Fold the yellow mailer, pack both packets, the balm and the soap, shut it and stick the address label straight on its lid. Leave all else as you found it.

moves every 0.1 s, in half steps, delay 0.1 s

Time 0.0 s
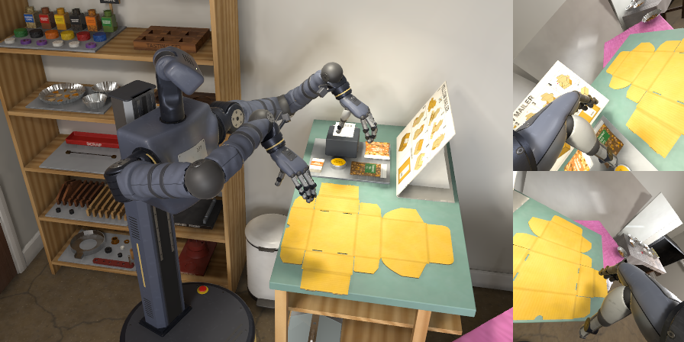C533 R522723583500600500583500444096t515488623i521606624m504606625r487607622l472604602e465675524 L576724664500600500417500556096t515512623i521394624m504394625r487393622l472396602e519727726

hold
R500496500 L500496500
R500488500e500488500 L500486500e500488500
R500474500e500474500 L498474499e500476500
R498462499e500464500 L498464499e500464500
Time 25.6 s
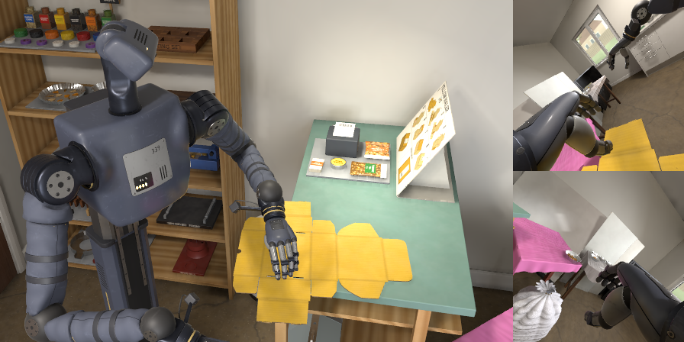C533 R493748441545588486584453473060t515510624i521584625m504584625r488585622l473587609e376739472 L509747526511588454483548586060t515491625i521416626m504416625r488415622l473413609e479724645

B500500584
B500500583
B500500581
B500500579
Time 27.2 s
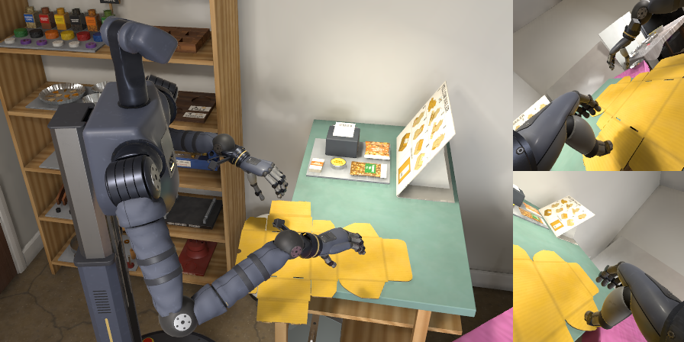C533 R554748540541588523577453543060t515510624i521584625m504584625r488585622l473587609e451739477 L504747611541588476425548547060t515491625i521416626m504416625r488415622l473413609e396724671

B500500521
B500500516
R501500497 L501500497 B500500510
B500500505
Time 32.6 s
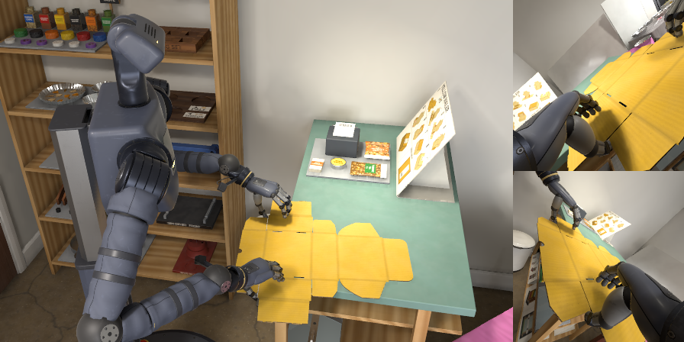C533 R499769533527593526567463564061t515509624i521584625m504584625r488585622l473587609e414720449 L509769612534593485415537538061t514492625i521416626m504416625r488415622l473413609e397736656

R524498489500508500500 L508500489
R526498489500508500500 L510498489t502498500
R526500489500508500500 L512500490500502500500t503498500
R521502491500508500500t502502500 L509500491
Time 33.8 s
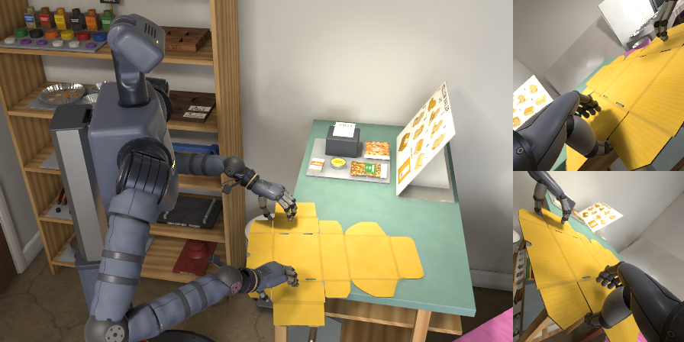C533 R508769529529593523573463558061t514508625i521584625m504584625r488585622l473587609e416724452 L512769609534593484416537540060t514491624i521416626m504416625r488415622l473413609e402738654

R498472502500496500500t504488500i500514500m500514500r500513500l500509497 L496474501
R499454506498492502500t504485500m500514500r500513500l500510496e521486481 L488454498498500498500
R512464518492480503500t503486499i500509500r500509500l500509496e560486476 L469456477497504495500
R522484529487470506500t502491499i500503500 L450468453495506491500
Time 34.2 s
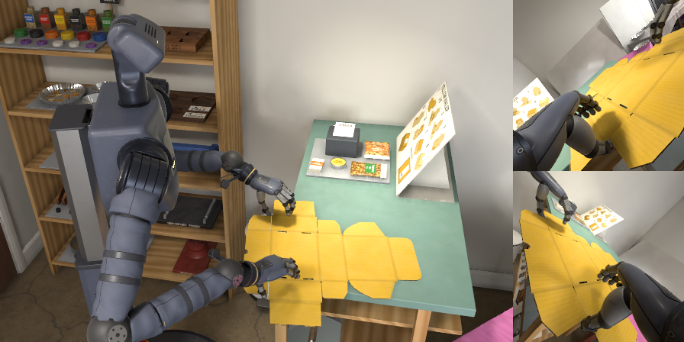C533 R508764529528593523571464560084t516497625i521596625m504596625r488596622l473593608e419722450 L511764608534592484416538540060t516490624i521416626m504416625r488415622l473413609e401738655

R529494536487466508500t502498500 L442474435493508489500
R529496536487468508500t503504501 L441478431491508489500
R527496536487466506500t499505501 L442490437492508487500t499500500
R527498538487466506500t498505501 L445508444494508487500t498501500
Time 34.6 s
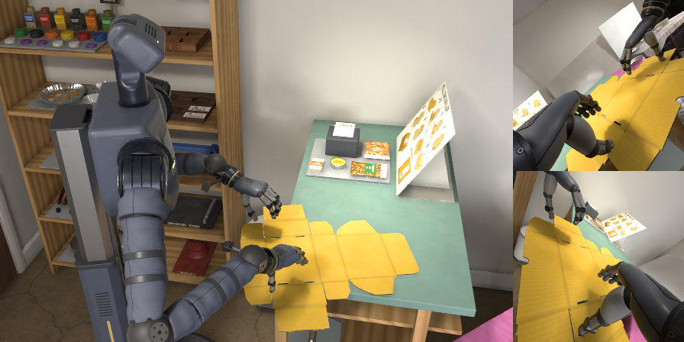C533 R514761537517597518554476581094t518490624i521599625m504599625r488599622l473598606e441719446 L498757594541588477423547542059t518489624i521416626m504416625r488415622l473413609e390737651

R529498538485466508500 L461538458493506489500t497501500
R529498540487466508500 L477564475493506489500
R529498538487466508500t499501500 L484574484493504491500
R529498540487466506500 L486570488493504491500
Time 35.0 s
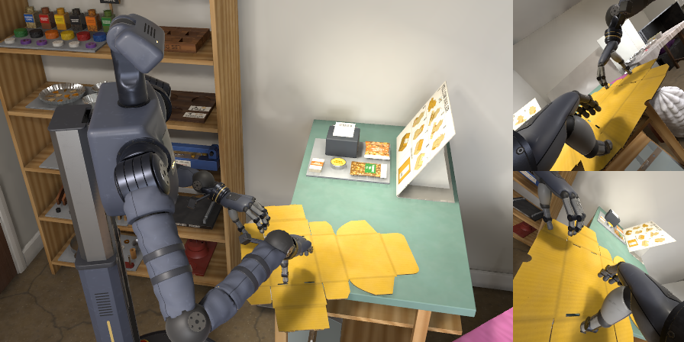C533 R519761545508599511532487594090t516494624i521599625m504599625r488599622l473598606e460720453 L491766586548583471429556544059t515490624i521416626m504416625r488415622l473413609e382734649

R527496540487466506500 L489544492
R525502536487468506500 L496516497t501501500
R522526529489474505500
R515546520491482505500 L500500500t501502500
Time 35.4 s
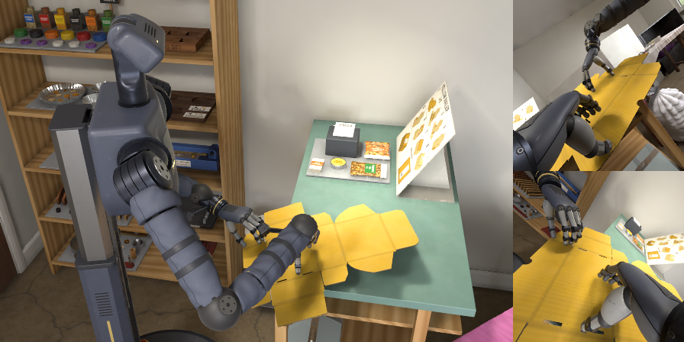C533 R525762553502600502508498600090t515494624i521599625m504599625r488599622l473598606e475721464 L489774585550581469432559543059t515490624i521416626m504416625r488415622l473413609e383733652

R507534511
R502516502498498500500
Rm500503501
Rm500504501
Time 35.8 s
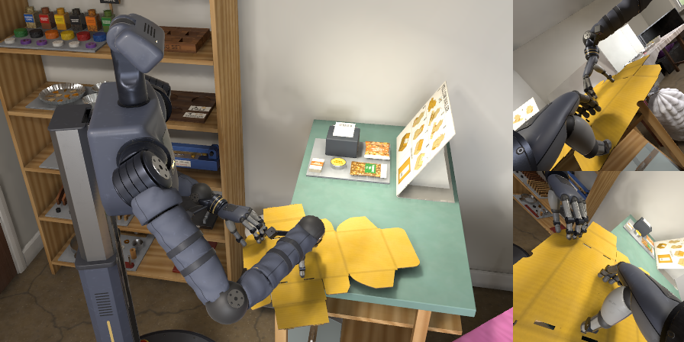C533 R526767555500600499502501600089t515494624i521599625m504596625r488599622l473598606e479722470 L489773585550581469432559543058t514489624i521416626m504416625r488415622l473413609e383733652

Rm500505501 Lt502504501
L500492498t503504501
Rm500505500 L500480498
Rm500504500 L502470500
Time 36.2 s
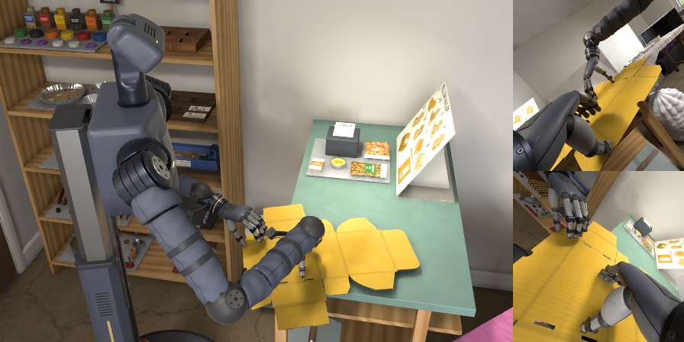C533 R526767555500600499502501600090t515494624i521599625m504599626r488599622l473598606e479722470 L489772585550581469432559543060t514491625i521416626m504416625r488415622l473413609e383733652

R498500500 L502462500t502502500
R500492500 L500458500
R500484500500500500500m500498500 L500458500t500500499
R500476498 L500462498t499498500
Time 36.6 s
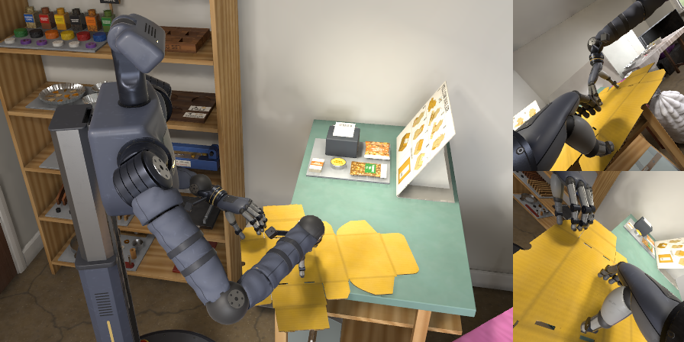C533 R526767555500600499502501600092t515494624i521599625m504602626r488599622l473598605e479722470 L489765585549581469431559543062t517493625i521416626m504416625r488415622l473413609e381732651

R505472493502500500500 L505468505e495502493
R525476465510500499500m500499500 L521480537t498498500
R546486434520500501500 L539494570
R556494419524500501500 L548500588
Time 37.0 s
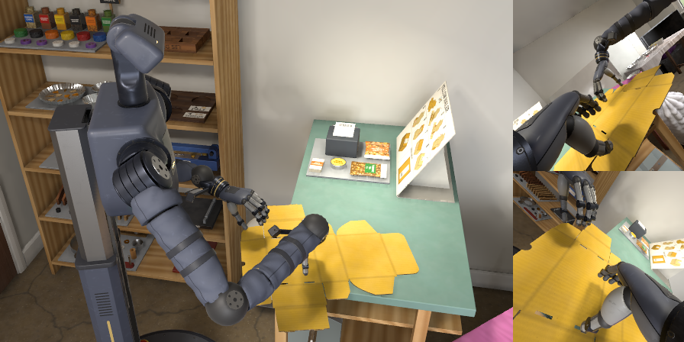C533 R530761550500600504502496600091t515494624i521599625m504600626r488599622l473598605e479720467 L492758590550581469432559543060t515491625i521416626m504416625r488415622l473413609e381732652

R558496417526500500500 L547500583500498500500
R558494417526500500500 L529498553
R553494423524500499500
R531496452514500500500
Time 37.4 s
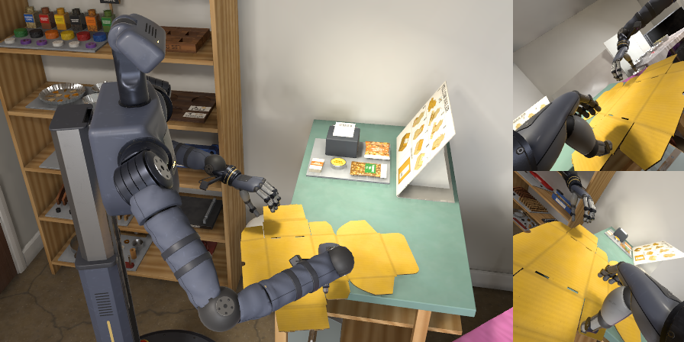C533 R542760533500597523502477597091t515494624i521599625m504600626r488599622l473598605e476717461 L500758604550581469431559543060t515491625i521416626m504416625r488415622l473413609e391726669

R510500483
L500500502
hold
hold
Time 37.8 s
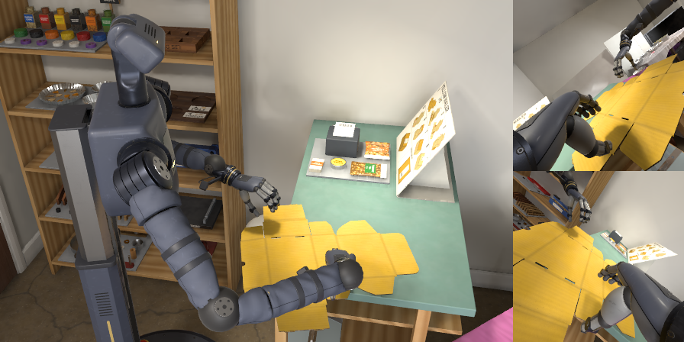C533 R545760529500596527502473596091t515494624i521599625m504600626r488599622l473598605e476717461 L500758604550581469431559543060t515491625i521416626m504416625r488415622l473413609e391726669

hold
R498500498 L498500498
R498498500 L498502498
hold
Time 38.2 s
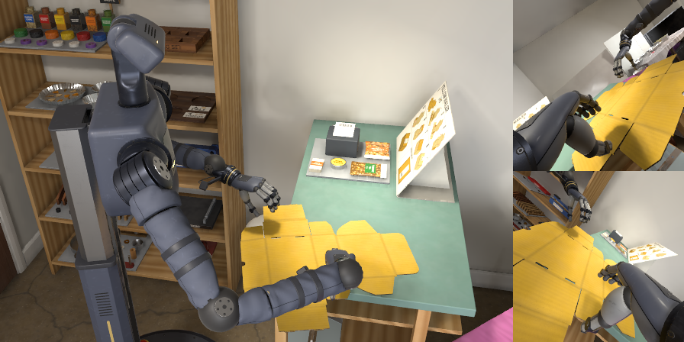C533 R545760529500596527502473596091t515494624i521599625m504600626r488599622l473598605e476717461 L499758604550581469431559543060t515491625i521416626m504416625r488415622l473413609e391726669

hold
hold
Re497510508
Re491524519
Re490532529
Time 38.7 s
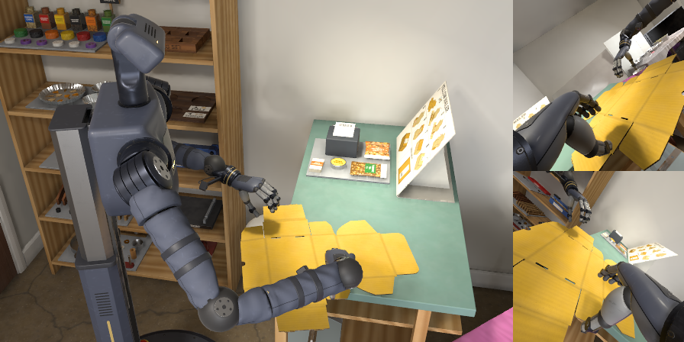C533 R545760529500596527502473596091t515494624i521599625m504600626r488599622l473598605e476718461 L499758603550581469431559543060t515491625i521416626m504416625r488415622l473413609e391726669

Re490532531
Re492528529
hold
hold
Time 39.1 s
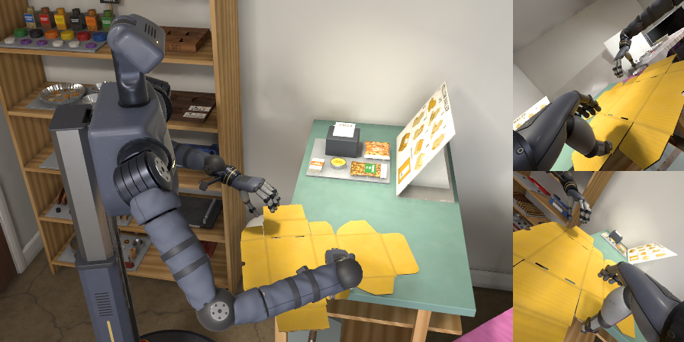C533 R545760529500596527502473596091t515494624i521599625m504600626r488599622l473598605e474724467 L499758604550581469431559543060t515491625i521416626m504416625r488415622l473413609e391726669

hold
R500500500
Le508492513
Le513488520
Le513488520
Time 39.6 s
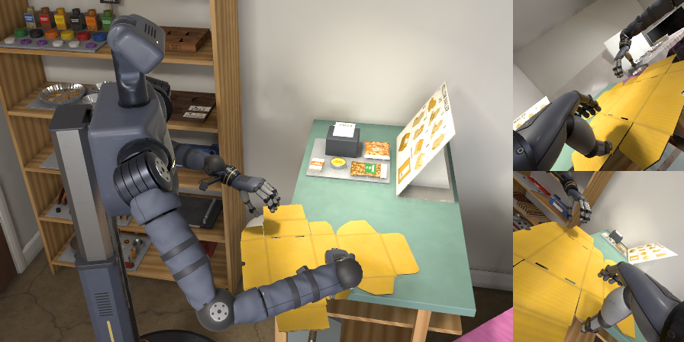C533 R545760529500596527502473596091t515494624i521599625m504600626r488599622l473598605e473725468 L499758603550581469431559543060t515491625i521416626m504416625r488415622l473413609e391725670

hold
hold
hold
R499520506 L504510499505500509500
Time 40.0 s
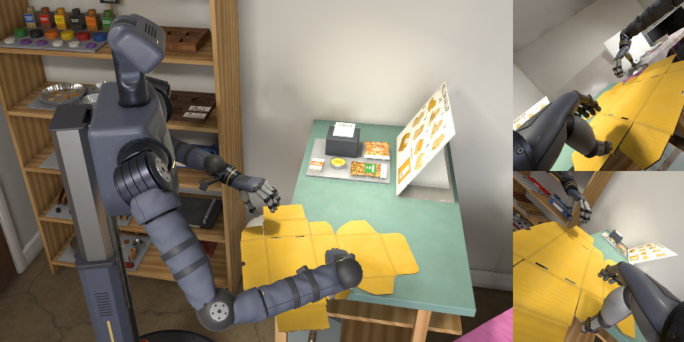C533 R545760529500596527502473596091t515494624i521599625m504600626r488599622l473598605e473725468 L499758604550581469431559543060t515491625i521416626m504416625r488415622l473413609e393724672

R501538510 L510522499510500518500
R499544510 L512526502511500520500e535508507
R499536506 L510526501512502518500e535506507
R495522503 L508530501509502511500e522508499
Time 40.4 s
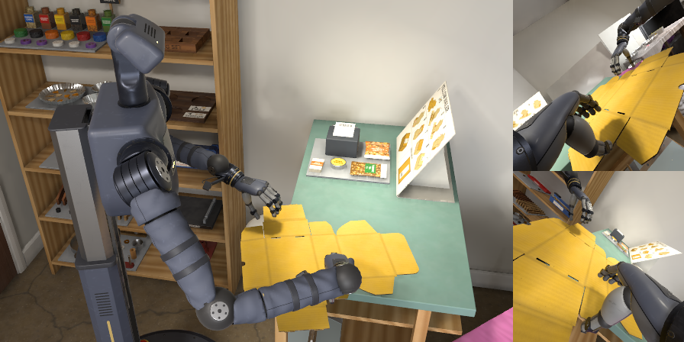C533 R544766530500596527502473596091t515494624i521599625m504600626r488599622l473598605e473726470 L501762604542587474426549546060t515491625i521416626m504416625r488415622l473413609e397726673

R494508503502500498500 L505532497e509508491
R489502509 L503522496e503506492
R486500510 L503508496e503506494
R489500509 L509502493e507508493
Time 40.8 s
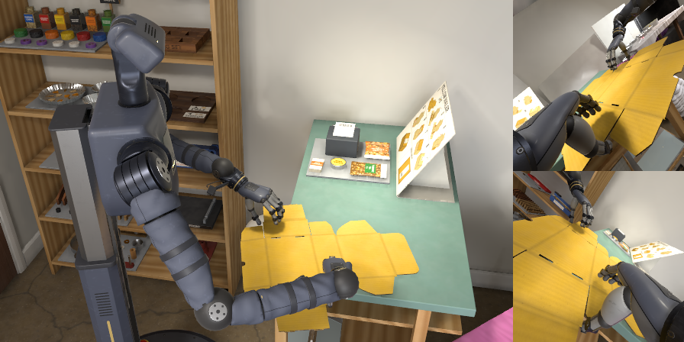C533 R543769531501596528502472596091t515494624i521599625m504600626r488599622l473598605e472728471 L502768603537590477424544548060t515491625i521416626m504416625r488415622l473413609e401727672

R493498507 L514500490e511510491
R495500505 L513498494e513506496
R495500505 L514498502t501498500
R493500507t502503501 L517498510t502497500
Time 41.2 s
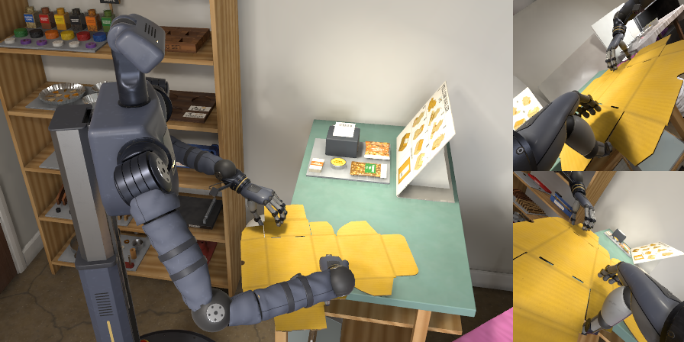C533 R542769533501596528502472596093t514492624i521599625m504600626r488599622l473598605e470728470 L504768602537590477424543548063t513493624i521416626m504416625r488415622l473413609e403729670

R493500507t502504501 L518500515t503496500
R495500505t503505502 L520500515t503495500
R497500506t503507502 L520500515t503494500
R497500504500500500500 L518500513t503494500
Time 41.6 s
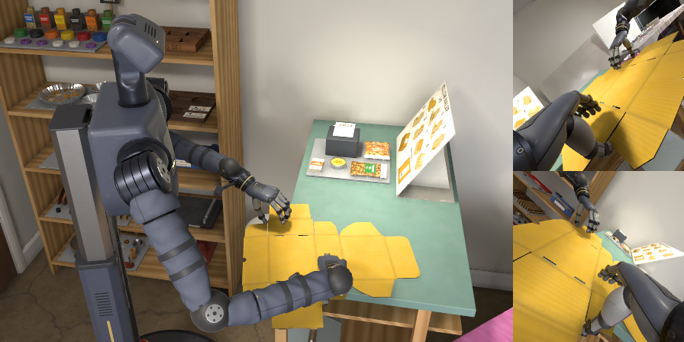C533 R540769534501596528502472596094t513490623i521599625m504600626r488599622l473598605e470728470 L508768605537590477424543548063t514494624i521416626m504416625r488415622l473413609e407727673

R497500504t503508502 L515500510t503494500
Rt503508502 L509498505t504494500
Rt503508501 L504500503
L502500500t504494501
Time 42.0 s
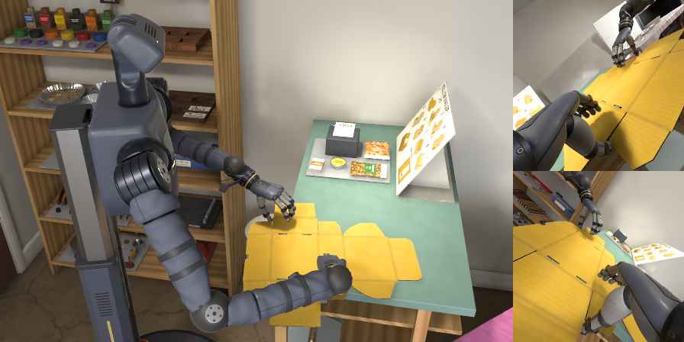C533 R540769534501596527502473596093t514492624i521599625m504600626r488599622l473598605e470729470 L511768607537590477424543548061t514492624i521416626m504416625r488415622l473413609e410726675

Rt503508501 Lt504494501
L500500498498498500500t504493501
hold
hold
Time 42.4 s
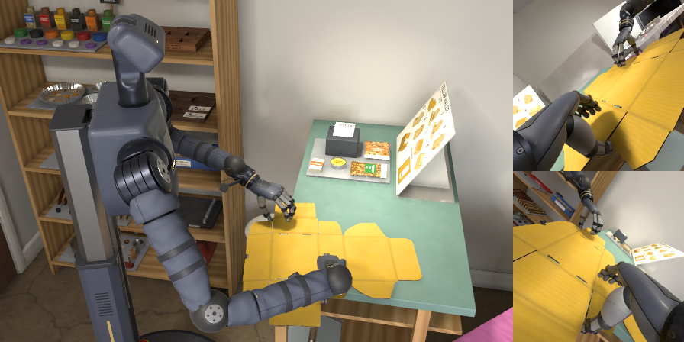C533 R540769534501596527501473596091t515494624i521599625m504600626r488599622l473598605e470729470 L511769608537590477424543548061t514492625i521416626m504416625r488415622l473413609e410726675

R505492491t503508502 L490500513t504493500
R509482481 L478500527t504492500
R506460487 L450504527t503495499
R494448503498500500500t499497500 L425506518t499503500
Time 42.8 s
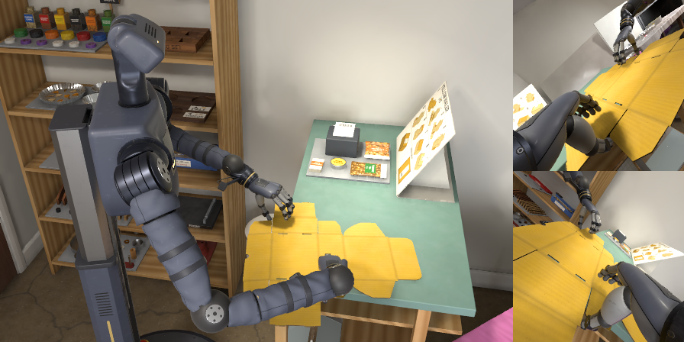C533 R541767532501596528502472596085t517500625i521599625m504600626r488599622l473598605e470728469 L509769611537590477424544548055t518486625i521416626m504416625r488415622l473413609e408723678

R470464538486500500500t498494499 L411508498t497506500
R447494573473502502500t498494499 L415510474
R439508590469502502500 L433514444497500495500
R441512589470502500500e507518537 L457516419493502491500
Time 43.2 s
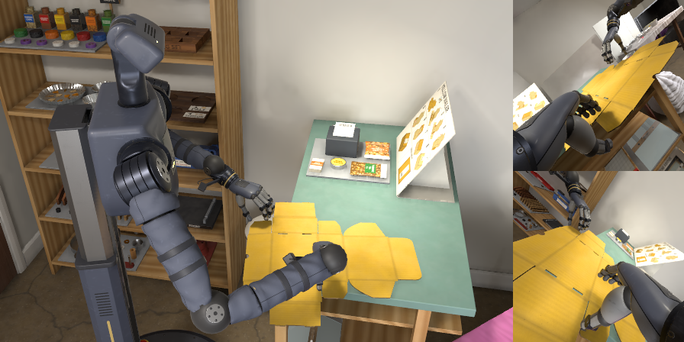C533 R535761539500598518502482598089t516496625i521599625m504600626r488599622l473598605e470727469 L492770610537590476424544547059t516490625i521416626m504416625r488415622l473413609e392719677

R456526567476502501500 L479514408492502487500
R470538544486502500500 L494514412492502485500
R485528520494500499500 L508514426492502487500
L518510446493502489500
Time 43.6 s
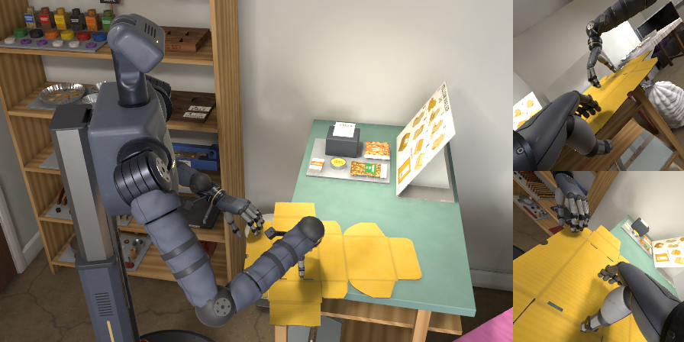C533 R525766554500600500504500600090t516494625i521599625m504600626r488599622l473598605e471731476 L486773592545585471429553545060t515490625i521416626m504416625r488415622l473413609e383728661

R500502500 L514504472495502493500
L505502491
hold
hold
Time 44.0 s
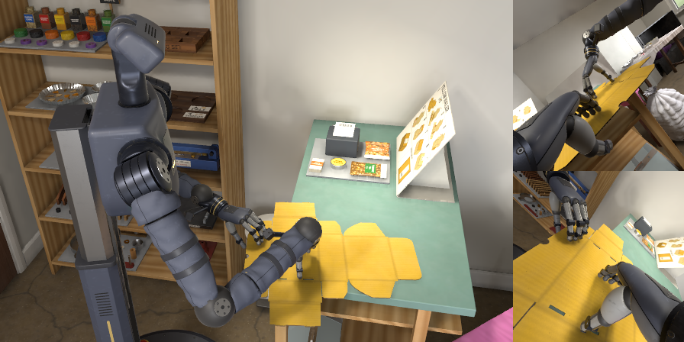C533 R525768554500600499503501600090t516494625i521599625m504600626r488599622l473598605e471731477 L489774584549581468432559544060t515490625i521416626m504416625r488415622l473413609e385732655

hold
hold
L502500502
L501500504
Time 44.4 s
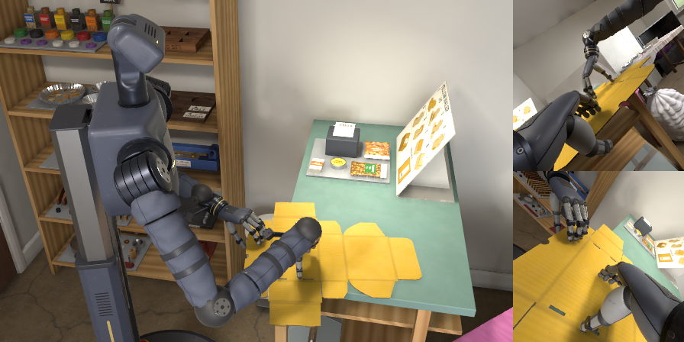C533 R525768554500600499503501600090t516494625i521599625m504600626r488599622l473598605e471731476 L489774584549581468432559544060t515490625i521416626m504416625r488415622l473413609e385732655

hold
hold
hold
R502510500 L508498497
R502518500498500502500 L517498494500498500500
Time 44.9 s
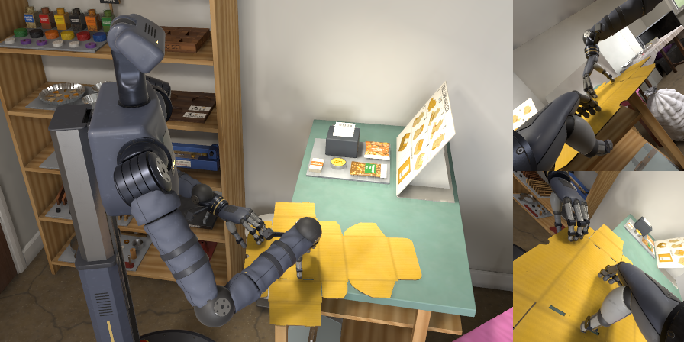C533 R525768554500600499503501600090t516494625i521599625m504600626r488599622l473598605e471731476 L489774585549581468432559544060t515490625i521416626m504416625r488415622l473413609e386732656

R502522502 L523498493
R502524500 L521494493
R502526498 L515476496503498505500
Rt499500500 L508458499505496507500
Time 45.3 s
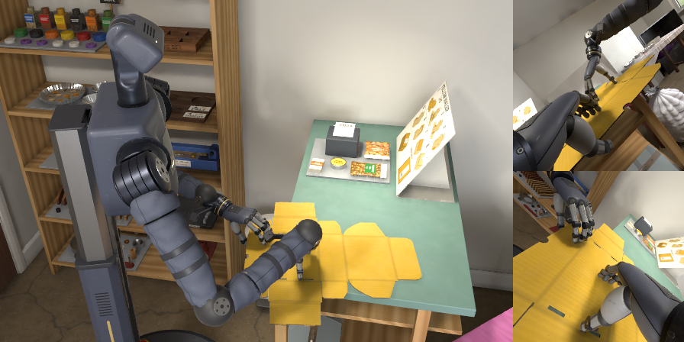C533 R525770555500600500503500600089t516494625i521599625m505598624r488599622l473598605e471731477 L493774584550581468432559544060t515490625i521416626m504416625r488415622l473413609e389734654

L510448501505496509500
Rm498503502 L518448503507496511500
Rm498504502 L528450502507496511500
Rt499501499m498504502 L536452501508494513500t499496500
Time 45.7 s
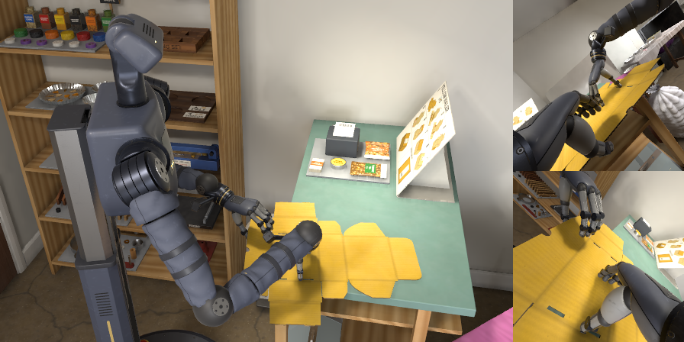C533 R525770555501600501503499600090t516494625i521599625m505598624r488599622l473598605e471732477 L494764584545585473427553544063t516494625i521416626m504416625r488415622l473413609e389736650

L544458500508490515500
Rm498504502 L551466499508486515500t499494500
Rt498502500m498505502 L555474500508484515500t498494499
L558482502508484515500t498493499
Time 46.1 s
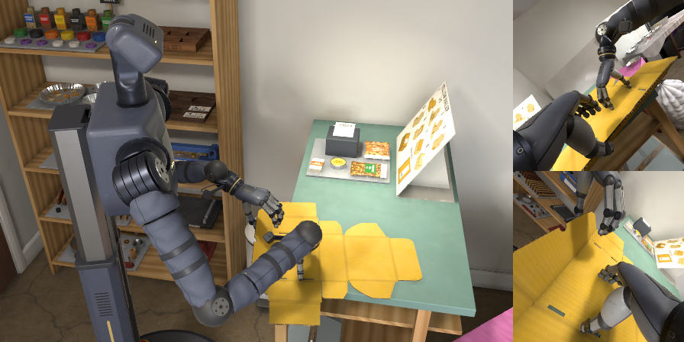C533 R525770555501600501503499600090t516494624i521599625m504598624r488599622l473598605e471732477 L502755584538590481419543541063t516494625i521416626m504416625r488415622l473413609e398742642

L560492502506484515500t498492499e575520458
Rm499504503 L558498502506486513500e576512478
Rt498501501 L538500501505492509500t499492500e551504493
Rm500504502 L518502501502496502500t499492500e520500499
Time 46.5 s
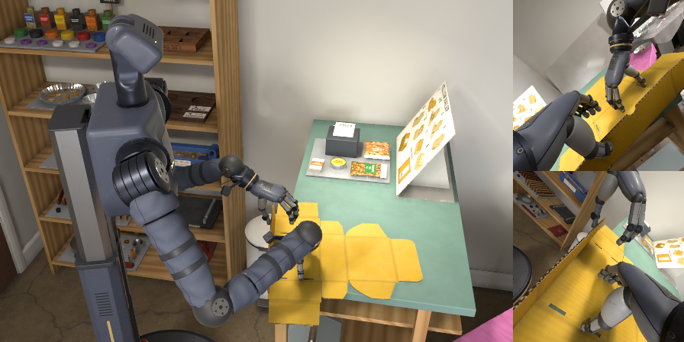C533 R525770555501600502504498600090t515495624i521599625m503599625r488599622l473598605e471732477 L513753584530595489411532533062t515493624i521416626m504416625r488415622l473413609e413747633

Lt499492500e502500500
Rm500504501 Lt499492500
R498524498 Lt499496501i500496500m500496500r500496500l500497499
Rt500499500m501504501 L499506504499502494500t499507501i500487500m500488500r500488500l500490497
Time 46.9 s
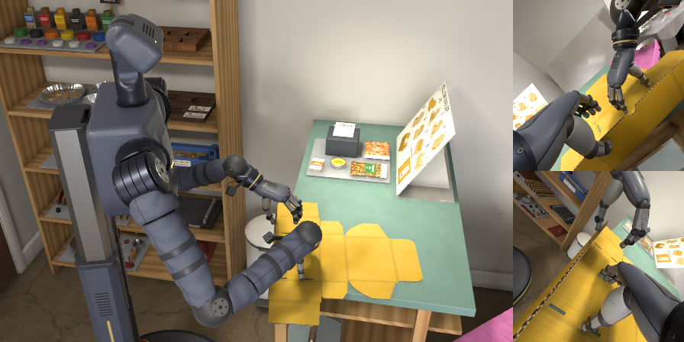C533 R525770555501600502504498600089t514495625i521599625m503599626r488599622l473598605e470732477 L515753584529595490410531531060t515491624i521416626m504416625r488415622l473413609e416747633

L493508507495502489500t500516501i500481500m500480500r500484500l500485494
L495512505496498487500t500519498i500484499m500483500r500483500l499486494
Rt500499499 L502514502496494487500t500517496i500491499
L504516499496494487500t500510496i500497499
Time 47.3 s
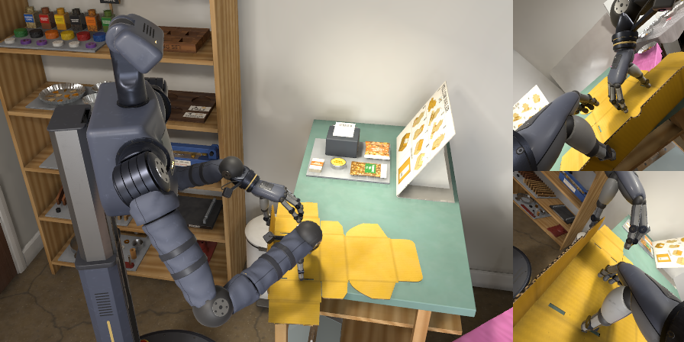C533 R526770555501600502504498600089t514495625i521599625m504599626r488599622l473598605e471732477 L514753585535593488412537531095t515507624i521397625m504397626r487399622l472399604e410746634

L505516497496496487500e473496502
Rt501499500 L505516497497496490500t500500499e483498506
L506516497497496494500t502497501e492498503
Rt501499500 L506518497t502494502
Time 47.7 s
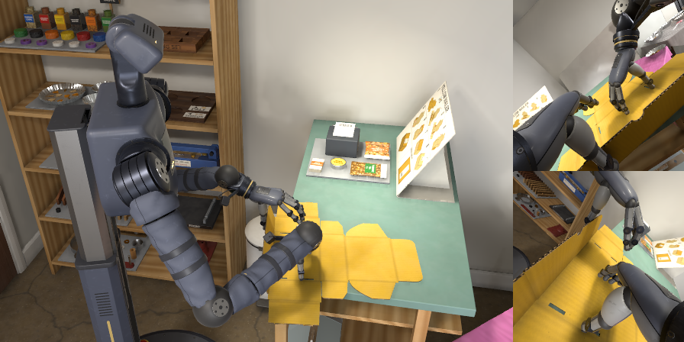C533 R526770555501600502504498600090t515495624i521599625m504600625r488599622l473598605e471732477 L514756584544589487415546526096t515518620i521398625m504394626r487394622l472397603e405746634

L507518495t502492503
Rt500499500 L509516495t499492503
L509514495t499493502
L508516497
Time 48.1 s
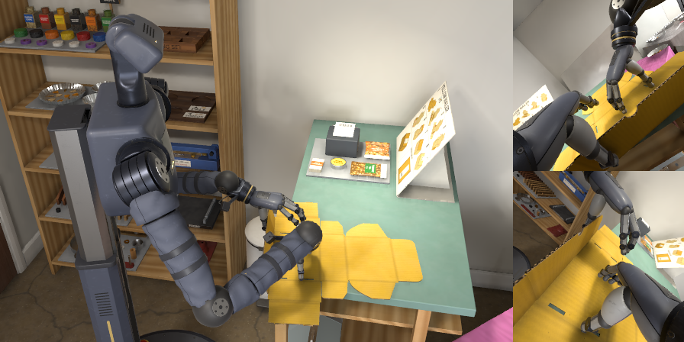C533 R526770555501600502504498600090t515495624i521599625m504600625r488599622l473598605e471732477 L515759583545588487415547525096t517511622i521398625m504394626r487394622l472397603e404745633

Rt500498500m501504501 L508516497502500502500t499496501
L511516495503500508500t499498500e525504508
L513518494505500519500t498498500e546504519
Ri500499500m501502500 L513522496508500527500t499498500e557504510
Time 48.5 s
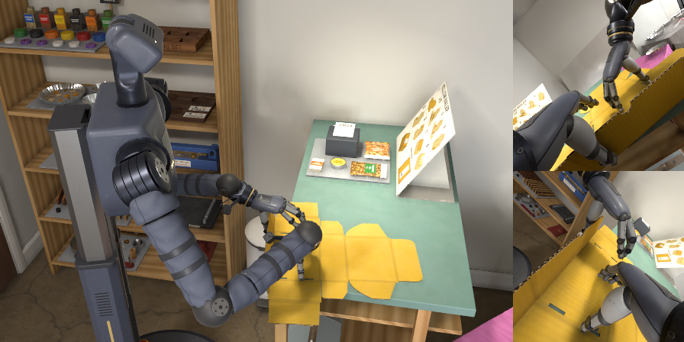C533 R526770555501600502504498600090t515494625i521599625m504599625r488599622l473598605e471732477 L515762582543590488414545525096t515510623i521398625m504394626r487394622l472397603e406746633

Rt500505501i500496501m500499500 L506522497509500534500t499497501e557504498
Rt500512502i500493501m500497500 L499522496509500536500t500498501e558500502
Rt500515502i500493501m500496501 L495522495509500536500e561496511
Rt501511502i500495501 L494522499511500534500e556496506
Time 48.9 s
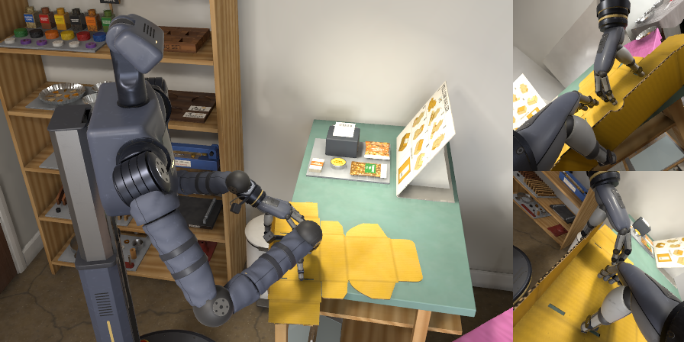C533 R526770555501600501504499600088t515495625i521597626m504599624r488599622l473598605e471732477 L515767581522597493407523527096t514508623i521398625m504394625r487394622l472397603e418746634

Rt501508501i500497501m500497501 L494524499510500530500t501500500e550496505
Rt501505500i500498500m501498501 L496526497507500521500e535496509
Rt501502500i500499500 L500524500505500511500e520496513
Rt501501500m501499501 Lt501500500m500499500e509498509
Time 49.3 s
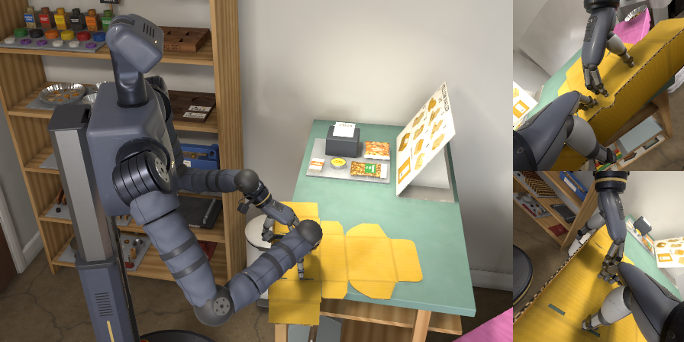C533 R526770555501600500504500600086t514497625i521597626m503599624r488599622l473598605e471732477 L513770581503600499404503528096t515508623i521398625m504394625r487394622l472397603e428745636

Ri500500501 L502520502501500506500
Rt501501500i500501500 Li500496499
Rt501500500 Li500495499
hold
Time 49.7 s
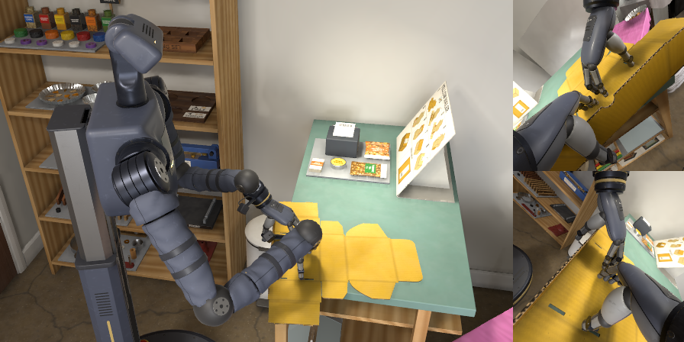C533 R526770555501600500504500600086t514497625i521597626m503599624r488599622l473598605e471732477 L513770581504600499404504528096t516508623i521397625m504394624r487394622l472397603e429745638

Rt501499500 Li500499500m501499502
Rm501500501
Ri500501500
Rt501499500
hold
hold
hold
hold
Lm501498501
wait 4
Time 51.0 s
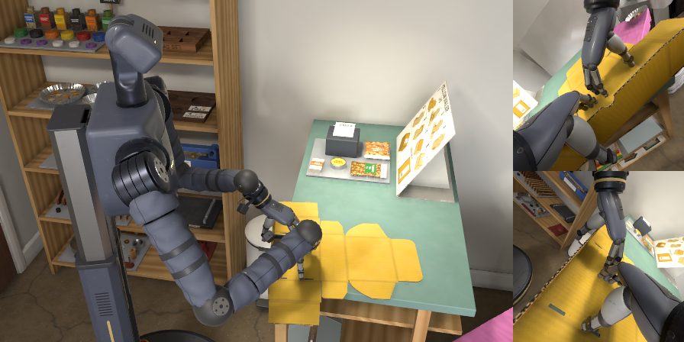C533 R525770555501600500504500600087t514496625i521597626m503599624r488599622l473598605e471732477 L513770581504600499404504528096t516508623i521394624m504394625r487394622l472397603e428745638

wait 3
Lm501497500
hold
hold
Lt499499500
R499512496
R499478496
R500454498
R504460501t500498500i500501500 Lm501499501
hold
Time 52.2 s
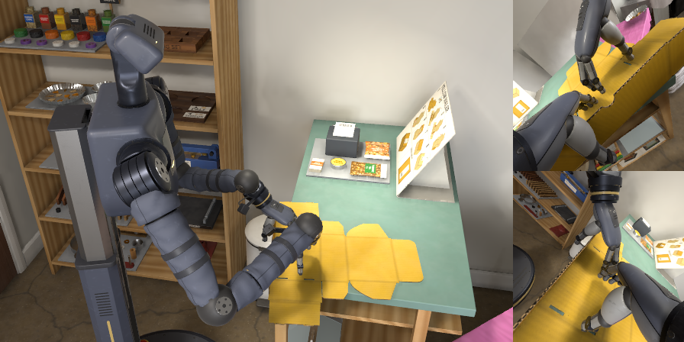C533 R525765555500600499504501600088t515496625i521598626m504599625r488599622l473598605e473730477 L513770581504600499404504528096t515508623i521394624m504393625r487394622l472397603e428745638

Lt500499500
hold
Lm501500501
hold
R506502501
R508504501 Lm500501501
